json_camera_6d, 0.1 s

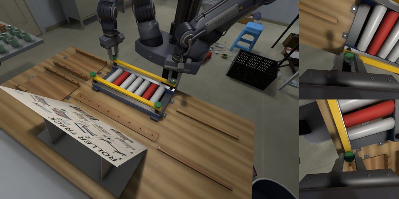R -199 -242 770, -7 63 77, -64 57 -52, 29. L 117 -96 678, -7 63 77, -97 -22 9, 28. Camera 1372, 7 -63 -77
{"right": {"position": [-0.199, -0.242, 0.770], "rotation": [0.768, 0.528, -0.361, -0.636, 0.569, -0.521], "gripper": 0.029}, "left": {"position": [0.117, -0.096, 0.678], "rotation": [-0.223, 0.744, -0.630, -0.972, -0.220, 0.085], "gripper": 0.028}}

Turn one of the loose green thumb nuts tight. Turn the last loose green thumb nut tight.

{"right": {"position": [-0.200, -0.242, 0.771], "rotation": [0.339, 0.745, -0.574, -0.938, 0.222, -0.265], "gripper": 0.021}, "left": {"position": [0.117, -0.096, 0.679], "rotation": [-0.680, 0.540, -0.495, -0.730, -0.561, 0.390], "gripper": 0.021}}
